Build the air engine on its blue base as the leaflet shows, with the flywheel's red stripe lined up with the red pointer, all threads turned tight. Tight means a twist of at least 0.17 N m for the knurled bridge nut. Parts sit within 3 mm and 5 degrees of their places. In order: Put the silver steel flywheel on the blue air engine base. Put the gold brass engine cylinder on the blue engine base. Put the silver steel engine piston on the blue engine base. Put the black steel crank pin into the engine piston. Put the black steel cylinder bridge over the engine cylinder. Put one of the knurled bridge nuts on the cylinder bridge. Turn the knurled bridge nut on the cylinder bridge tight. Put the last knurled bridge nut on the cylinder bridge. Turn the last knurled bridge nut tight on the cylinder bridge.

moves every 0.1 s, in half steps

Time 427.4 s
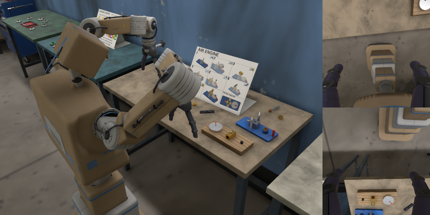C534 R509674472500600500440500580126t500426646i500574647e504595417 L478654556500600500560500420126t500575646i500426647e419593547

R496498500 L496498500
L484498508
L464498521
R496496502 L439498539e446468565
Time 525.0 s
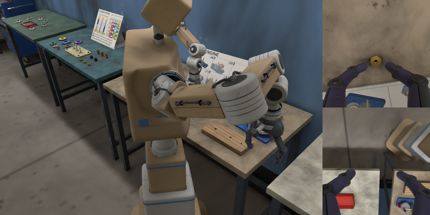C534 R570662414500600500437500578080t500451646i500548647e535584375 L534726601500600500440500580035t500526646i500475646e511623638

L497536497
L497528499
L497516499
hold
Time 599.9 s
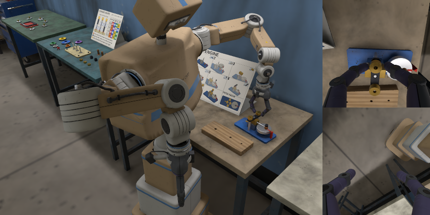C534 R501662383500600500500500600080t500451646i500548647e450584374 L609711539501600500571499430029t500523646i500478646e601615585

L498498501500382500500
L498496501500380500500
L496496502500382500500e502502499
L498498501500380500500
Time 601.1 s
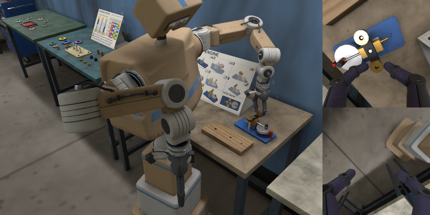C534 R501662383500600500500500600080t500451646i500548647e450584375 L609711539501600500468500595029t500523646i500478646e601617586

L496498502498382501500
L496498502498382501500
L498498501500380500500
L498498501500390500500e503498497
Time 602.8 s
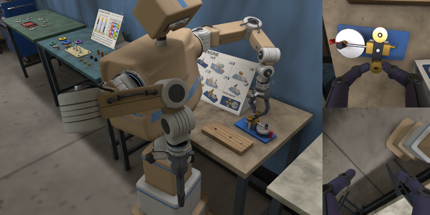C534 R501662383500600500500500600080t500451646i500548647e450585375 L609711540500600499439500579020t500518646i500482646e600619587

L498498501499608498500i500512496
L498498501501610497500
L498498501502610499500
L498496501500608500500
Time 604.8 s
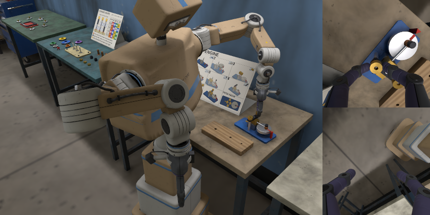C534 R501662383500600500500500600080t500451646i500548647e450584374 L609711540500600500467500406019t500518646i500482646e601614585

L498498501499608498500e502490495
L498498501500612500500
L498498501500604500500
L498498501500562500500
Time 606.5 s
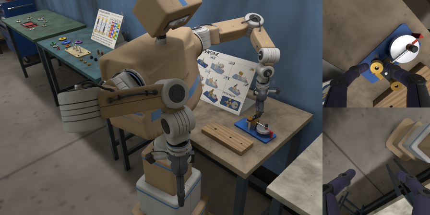C534 R501662383500600500500500600080t500451646i500548647e450584374 L609711540500600500500500400028t500523646i500478646e601614585

Re505500502 L498496501500384500500e501502497
L498496501500382500500
L498496501500382500500
L498498501500380500500
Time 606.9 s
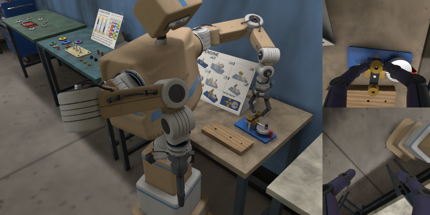C534 R501662383500600500500500600080t500451646i500548647e450584375 L609711540500600500577500436029t500523646i500478646e601616586

L497498499500384500500e503502497
L498498501500382500500
L498496501500384500500
L498498501500382500500
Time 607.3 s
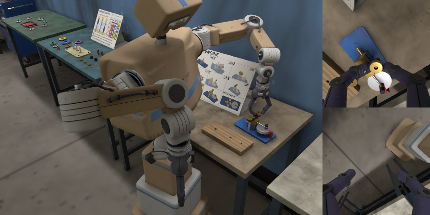C534 R501662383500600500500500600080t500451646i500548647e450584375 L609711540500600500598500519029t500523646i500478646e601617586

L498498501500384500500e503502497
L498498501498384501500
L498498501498384501500
L498498501500382500500e503500497
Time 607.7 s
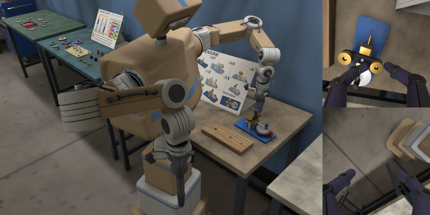C534 R501662383500600500500500600080t500451646i500548647e450584375 L609711540500600500548500588028t500523646i500478646e601618587

L498496501500384500500
L498496501500384500500
L496498502500384500500
L498498501500384500500
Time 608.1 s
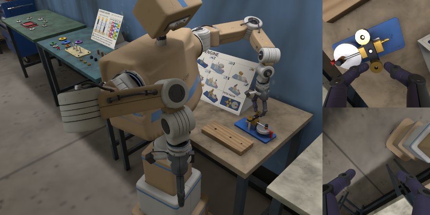C534 R501662383500600500500500600080t500451646i500548647e450584375 L609711540500600500463500593028t500523646i500478646e601618586

L498498501498392501500e501502497
L496498502500432500500
L498498501500476500500
hold
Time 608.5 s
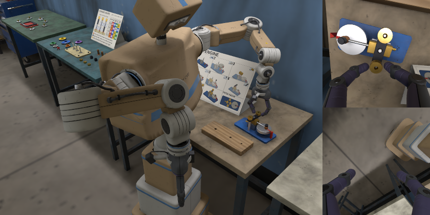C534 R501662383500600500500500600080t500451646i500548647e450584374 L609711540500600500422500562028t500523646i500478646e601619586

L498496501
Lt500495500i500504500
hold
Lt500495500i500504500
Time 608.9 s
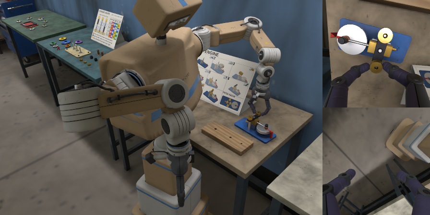C534 R501662383500600500500500600080t500451646i500548647e450584374 L609711540500600500422500562022t500519646i500481647e601619587

Lt500501500i500501500
Lt500487495i500518493
Lt500474487i500536481
L498498501499506498500t500465480i500546469
L498496501499540498500t500467480
L498496501500576500500t500466480i500545469
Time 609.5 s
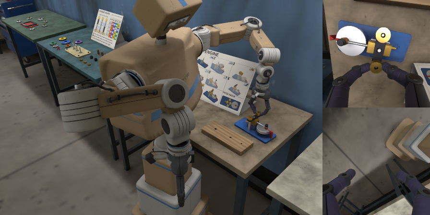C534 R501662383500600500500500600080t500451646i500548647e450584375 L609711540501600500430501572017t500517645i500483646e601619587

L498496501500592500500
L497496499500594500500t500467481e504492494
L497496499502596499500
L498496501502594499500
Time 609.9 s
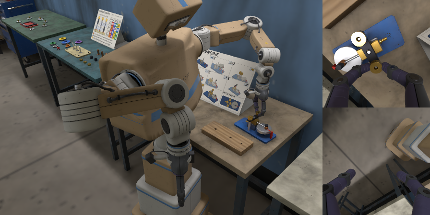C534 R502662383500600500500500600080t500451646i500548647e450584375 L609711540500600500493500600017t500517645i500483646e601618586

L498496501500594500500
L498496501500596500500
L498496501500596500500
L498496501502596499500e505490491
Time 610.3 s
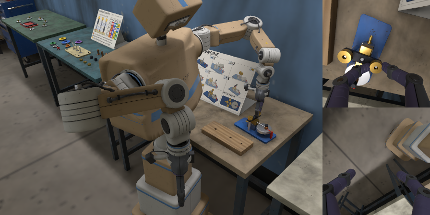C534 R501662383500600500500500600080t500451646i500548647e450584375 L609711540500600500560500580017t500517645i500483646e601618587

L498496501501596497500
L498496501499596498500
L498496501500598500500
L498496501502596499500
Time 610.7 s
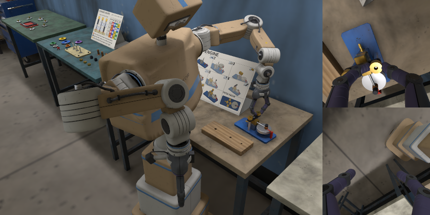C534 R501662383500600500500500600080t500451646i500548647e450584375 L609711540500600500598500521017t500517645i500483646e601617586

L498496501502594499500
L498496501500596500500e502490495
L498496501500598500500
L496496502499594498500
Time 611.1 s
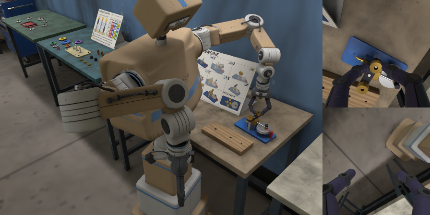C534 R501662383500600500500500600080t500451646i500548647e450584375 L609711539500600500588500452017t500517645i500483646e601615585

L498496501499578498500
L498496501500560500500
L498496501500546500500
L498496501500538500500
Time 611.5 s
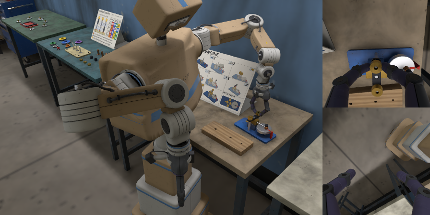C534 R501662383500600500500500600080t500451646i500548647e450584375 L609712539500600500555500416017t500517645i500483646e601615585

L498496501499532498500
L498496501499532498500
L499494503500534500500
L499496503500532500500e501492493
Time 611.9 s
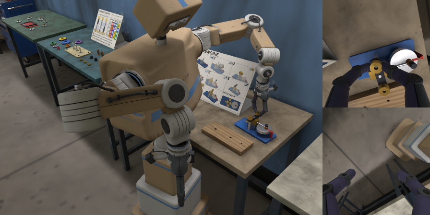C534 R501662383500600500500500600080t500451646i500548647e450584375 L609711540500600500532500405017t500517645i500483646e601615585

L498496501500532500500
L498494501500534500500
L499496503499532498500
L498496501499532498500
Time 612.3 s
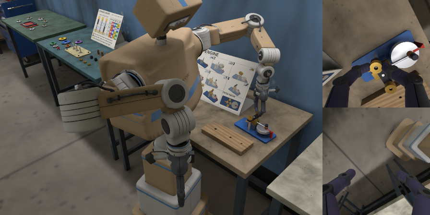C534 R501662383500600500500500600080t500451646i500548647e450584375 L609712540500600500508500400017t500517645i500483646e601614585

L498494501500534500500
L499496503500534500500
L498496501500532500500
L498494501500532500500
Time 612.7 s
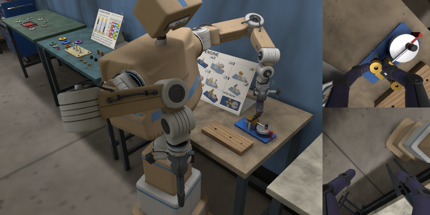C534 R501662383500600500500500600080t500451646i500548647e450584375 L609712540500600500483500401017t500517645i500483646e602614585

L499496503500524500500
L499496503500516500500
L498496501500512500500
L498496501500512500500
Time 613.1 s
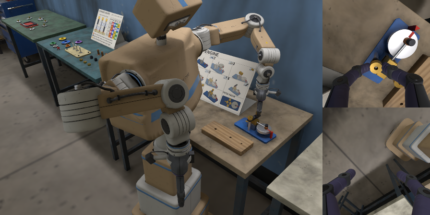C534 R501662383500600500500500600080t500451646i500548647e450584375 L609711539500600500470500405017t500517645i500483646e602614585

L498498501500498500500
hold
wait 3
Lt500476489i500535481
Lt500493497i500511496
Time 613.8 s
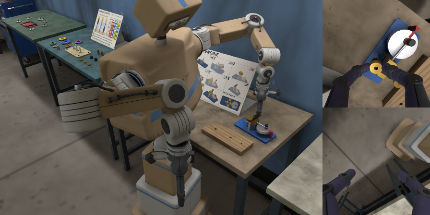C534 R501662383500600500500500600080t500451646i500548647e450584375 L609712539500600500471500404017t500517645i500483646e602614585

Lt500501500i500499500
Lt500503500i500497500
Lt500505500i500495500
Lt500513500i500488500
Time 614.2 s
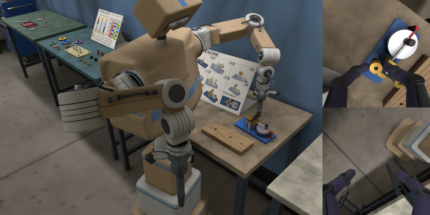C534 R501662383500600500500500600080t500451646i500548647e450584375 L609712539500600500471500404025t500520645i500479646e602614585

hold
Lt500507500i500493500
hold
hold
L498492501
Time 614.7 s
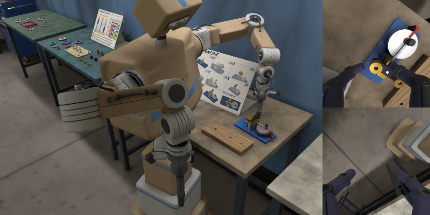C534 R501662383500600500500500600080t500451646i500548647e450584375 L609712539500600500471500404045t500531645i500469646e602614585

L498470501
L501442502
L510412498
L519398493500500500500e495450498
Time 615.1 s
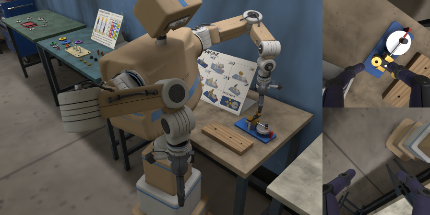C534 R501662383500600500500500600080t500451646i500548647e450584375 L610700539500600500471500404045t500531645i500469646e600610587

L519410493e496446491
L516434497e497458493
L508466498e499476494
hold
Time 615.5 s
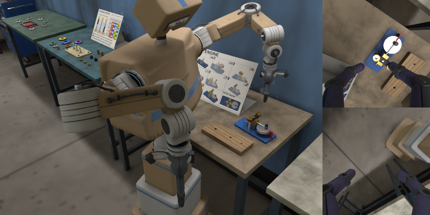C534 R501662383500600500500500600080t500451646i500548647e450584375 L614686538500600499471500404045t500531645i500469646e599602587

hold
hold
hold
hold
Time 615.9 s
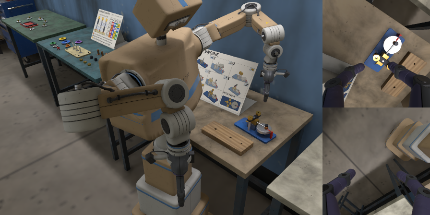C534 R501662383500600500500500600080t500451646i500548647e450584375 L614686538500600500471500404045t500531645i500469646e599601587

hold
hold
hold
hold
